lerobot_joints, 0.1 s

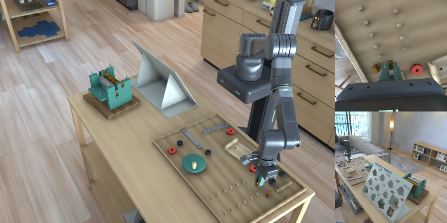R joints -57 70 47 0 62 70, 485 545 47, 0 0 -100, -22 -98 0, 11. Torso joints 491. Base. Camera 1235 1060 1073, -41 -66 -63, -85 53 0
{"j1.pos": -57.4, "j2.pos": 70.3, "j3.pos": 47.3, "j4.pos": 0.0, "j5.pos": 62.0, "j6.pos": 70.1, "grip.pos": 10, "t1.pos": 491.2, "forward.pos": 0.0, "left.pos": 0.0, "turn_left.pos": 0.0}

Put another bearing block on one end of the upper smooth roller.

{"j1.pos": -54.9, "j2.pos": 65.8, "j3.pos": 52.7, "j4.pos": 0.0, "j5.pos": 61.3, "j6.pos": 66.9, "grip.pos": 0, "t1.pos": 491.3, "forward.pos": 0.0, "left.pos": -0.1, "turn_left.pos": 0.0}
